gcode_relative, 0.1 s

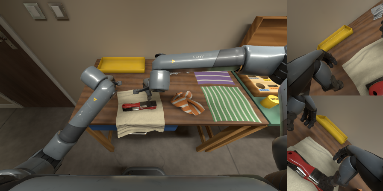R 511 -22 938, 1 0 -100, 98 17 1, 55, tips 17 11 124, 27 82 125, 6 82 124, -16 83 121. L 535 180 937, 0 -1 -100, -99 -11 0, 55, tips 17 -11 124, 27 -82 125, 6 -82 125, -16 -83 121. Base. Head 0 52. Camera 125 0 1415, 62 0 -79, 0 -100 0

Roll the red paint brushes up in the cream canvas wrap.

T1 G91 G1 X10.9 Y-7.1 Z-0.6 A0.0 B-0.1 C-0.6 S55.1
T2 G91 G1 X4.7 Y-5.6 Z-1.9 A0.0 B0.0 C0.0 S54.7
